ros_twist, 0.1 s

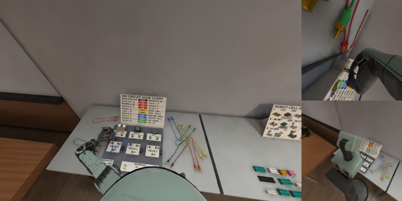R 551 336 67, 43 -87 -25, 89 45 -4, 0, tips 23 42 128, 26 67 131, 8 54 75, -13 52 67. Base. Head 3 44. Camera 111 4 889, 72 4 -70, 5 -100 0

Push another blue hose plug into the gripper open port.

twist: {linear: {x: -0.004, y: -0.001, z: -0.024}, angular: {x: 0.00, y: 0.00, z: 0.00}}
gripper: {position: 0.000}
thumb: {thumb_x: 0.004, thumb_y: 0.010, thumb_z: -0.005}
index: {index_x: 0.004, index_y: -0.014, index_z: -0.014}
middle: {middle_x: 0.000, middle_y: 0.000, middle_z: 0.000}
ring: {ring_x: 0.000, ring_y: 0.000, ring_z: 0.000}
cmd_vel: {linear: {x: 0.000, y: 0.000}, angular: {z: 0.00}}
head: {pan: 0.00, tilt: 0.00}
